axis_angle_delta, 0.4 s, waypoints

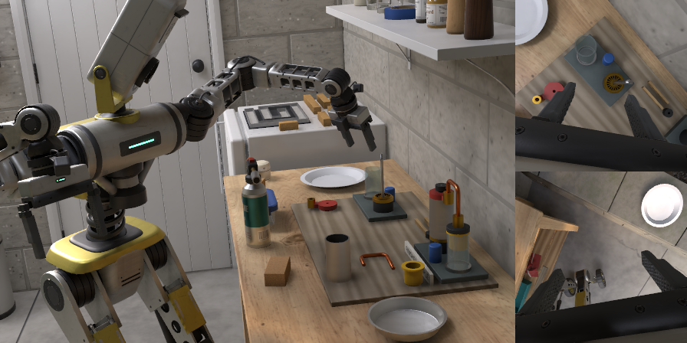R 339 -360 316, 22 -2 -97, -9 -100 0, 110. L 271 643 224, 7 41 -91, 99 -15 0, 71. Base. Camera 1368 -1006 772, -64 71 -29, 75 65 -8

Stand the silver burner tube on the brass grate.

right position: 0.0 0.0 0.0
left position: 5.8 -13.2 -3.0; rotation: -0.87 0.03 0.49 27.3
base: 0.0 0.0 0.0
